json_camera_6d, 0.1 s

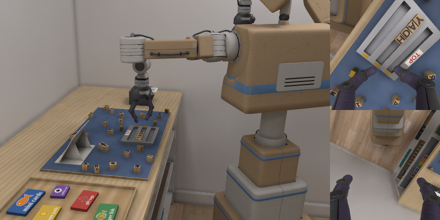R 360 -309 1661, -2 94 35, -95 9 -29, 126, tips 0 -74 146, 0 74 147. L -100 36 1504, -2 94 34, -81 18 -56, 34, tips 0 26 146, 0 -25 146. Base. Camera 629, 2 -94 -35
{"right": {"position": [0.360, -0.309, 1.661], "rotation": [0.299, 0.335, -0.893, -0.954, 0.086, -0.287], "gripper": 0.126, "thumb": [0.000, -0.074, 0.146], "index": [0.000, 0.074, 0.147]}, "left": {"position": [-0.100, 0.036, 1.504], "rotation": [0.584, 0.292, -0.757, -0.811, 0.182, -0.555], "gripper": 0.034, "thumb": [0.000, 0.026, 0.146], "index": [0.000, -0.025, 0.146]}, "base": [0.000, 0.000, 0.000]}

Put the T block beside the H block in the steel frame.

{"right": {"position": [0.361, -0.309, 1.660], "rotation": [0.299, 0.336, -0.893, -0.954, 0.085, -0.287], "gripper": 0.126, "thumb": [0.000, -0.074, 0.146], "index": [0.000, 0.074, 0.147]}, "left": {"position": [-0.100, 0.033, 1.509], "rotation": [0.646, 0.276, -0.712, -0.763, 0.205, -0.613], "gripper": 0.034, "thumb": [0.000, 0.027, 0.146], "index": [0.000, -0.025, 0.146]}, "base": [0.000, 0.000, 0.000]}
